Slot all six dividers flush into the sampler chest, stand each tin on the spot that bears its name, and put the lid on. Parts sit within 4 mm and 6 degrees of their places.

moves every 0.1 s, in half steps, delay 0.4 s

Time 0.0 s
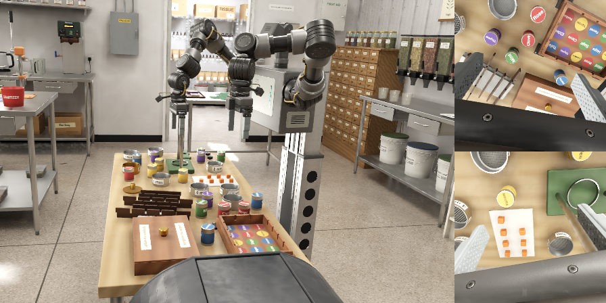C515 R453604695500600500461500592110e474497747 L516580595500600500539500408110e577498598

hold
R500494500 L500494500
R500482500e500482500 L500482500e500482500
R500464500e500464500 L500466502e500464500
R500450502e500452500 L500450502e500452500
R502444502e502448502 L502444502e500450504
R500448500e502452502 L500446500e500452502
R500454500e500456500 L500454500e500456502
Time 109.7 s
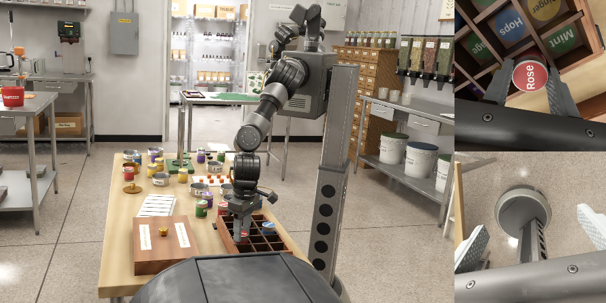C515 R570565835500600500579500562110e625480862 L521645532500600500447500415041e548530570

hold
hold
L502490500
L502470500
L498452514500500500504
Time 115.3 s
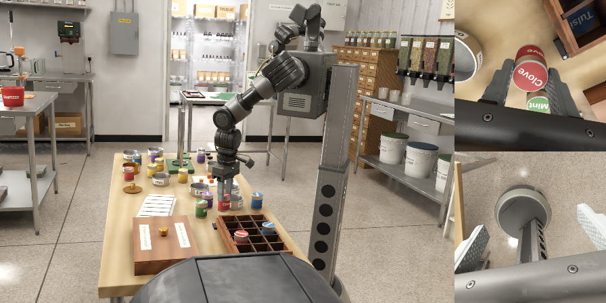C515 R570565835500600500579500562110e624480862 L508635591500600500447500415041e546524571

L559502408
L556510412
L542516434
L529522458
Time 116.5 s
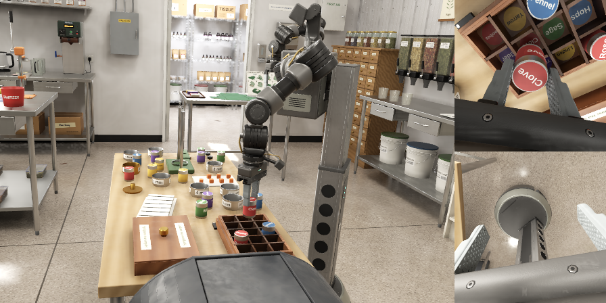C515 R570565835500600500579500562110e624480862 L528628560500600500447500415041e571515571

L500538500
L500548500
L500552500
L500550500e485532496
L500540500
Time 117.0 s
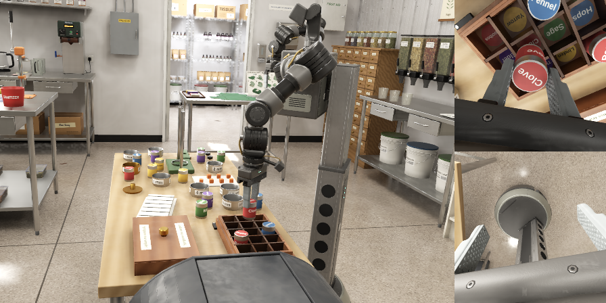C515 R570565835500600500579500562110e624480862 L528630560500600500447500415041e570516571

L502530500
L502514500
L500504500
hold
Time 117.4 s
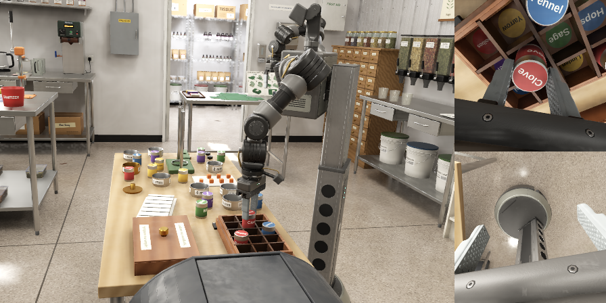C515 R570565835500600500579500562110e625480862 L528642560500600500447500415041e565524569

hold
L500500500500500500515
L500500500
hold
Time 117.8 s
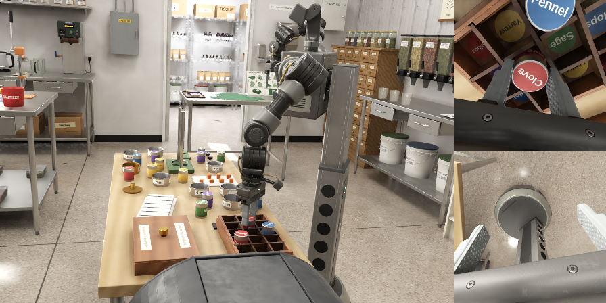C515 R570565835500600500579500562110e625480862 L528645560500600500447500415041e564525569

hold
hold
hold
L500488500500500500504
L500466500
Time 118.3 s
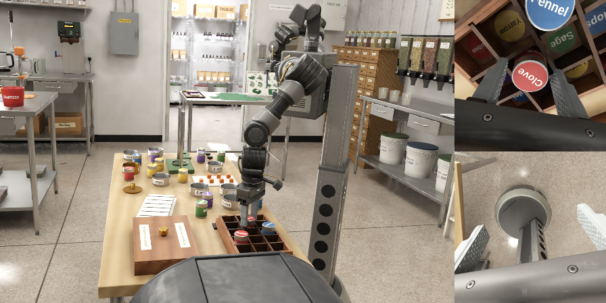C515 R570565835500600500579500562110e625480862 L528645560500600500447500415056e564525569

L496448519
L490440548
L479448577500502500500
L470468596500504500500
L459486608500504500500e468510498
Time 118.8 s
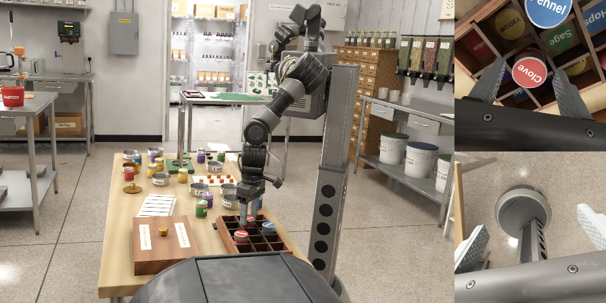C515 R570565835500600500579500562110e625480862 L528642559500600500447500415060e565523569

L451496607500504500500e451520496
L444500602502504500500e433526498
L442502600502506500500e416530504
L438502598500506500500e406538510
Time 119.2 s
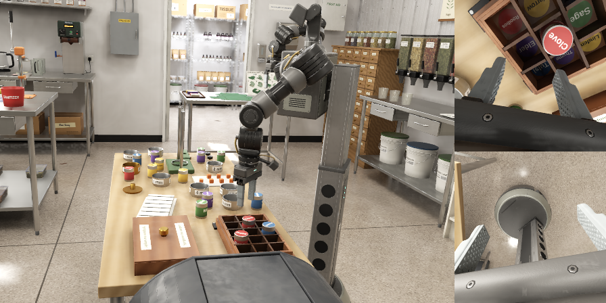C515 R570565836500600500579500562110e624480862 L524632573500600500446500416060e567517570

L436500599500506500500
L431498595500506500500
L431500591
L429500591500506500500
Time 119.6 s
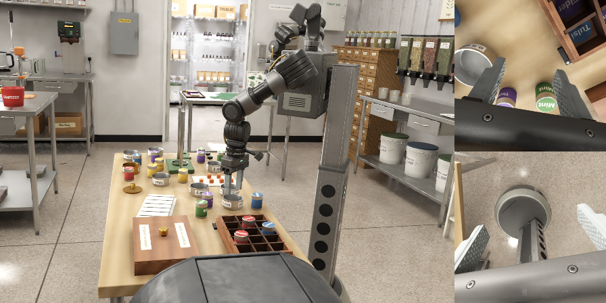C515 R570565835500600500579500562110e624480863 L514631595500600500443500418060e554522570

L429500591500506500500
L431500591500506500500
L433500591500506500500
L433500593500506500500e405528566
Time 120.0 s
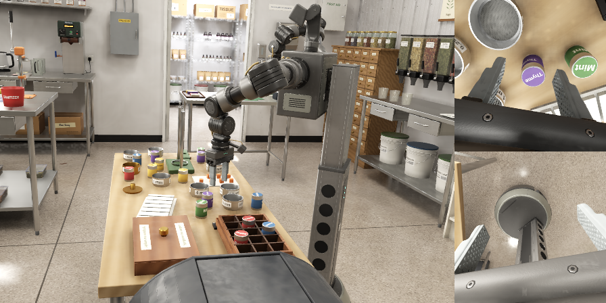C515 R570565835500600500579500562110e625480862 L498631617500600500440500420060e527533577

L435500595500506500500e408522574
L438500598500506500500e411510580
L444500602e414498587
L446500603500504500500e417484595
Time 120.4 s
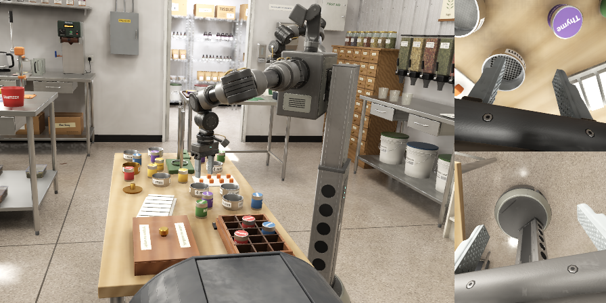C515 R570565835500600500579500562110e625480862 L485631634500600500437500423060e512539585

L452504603500506500500e425482598
L460512602e437498596
L468526599e449518595
L478538579500502500500e463524579
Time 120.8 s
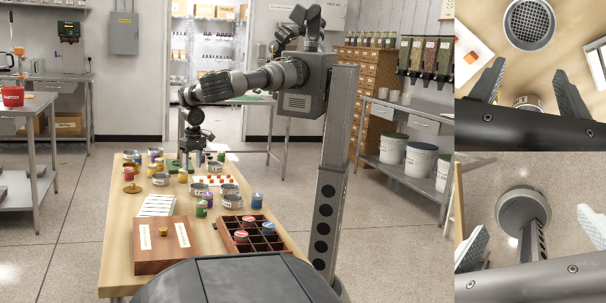C515 R570565835500600500579500562110e624480862 L472631654500600500434500425060e493542602

L486544550
L495536521
L500518504
L502506500
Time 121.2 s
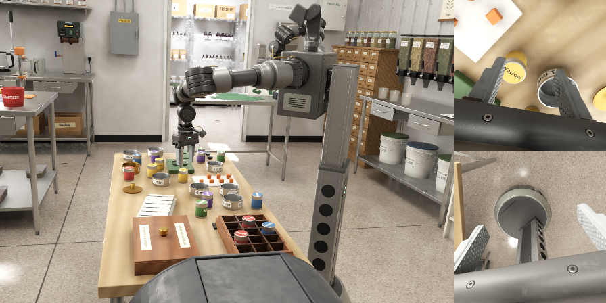C515 R570565836500600500579500562110e624480862 L463635677501600500432500427060e478543627

L500500500
hold
hold
hold
